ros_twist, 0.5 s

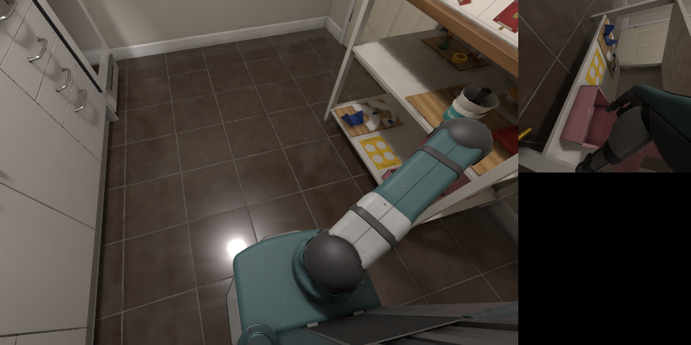R 294 -496 310, -24 -59 -77, 92 -39 0, 63, tips 15 -7 124, 15 100 125, 6 44 74. Base. Head -12 58. Camera 7 159 1184, 51 -10 -85, -20 -98 0

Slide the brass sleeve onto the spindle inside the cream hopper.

twist: {linear: {x: 0.000, y: 0.000, z: -0.096}, angular: {x: 0.00, y: 0.00, z: 0.00}}
gripper: {position: 0.063}
thumb: {thumb_x: 0.000, thumb_y: 0.000, thumb_z: 0.000}
index: {index_x: 0.000, index_y: 0.000, index_z: 0.000}
middle: {middle_x: 0.000, middle_y: 0.000, middle_z: 0.000}
cmd_vel: {linear: {x: 0.000, y: 0.000}, angular: {z: 0.000}}
head: {pan: 0.00, tilt: 0.00}
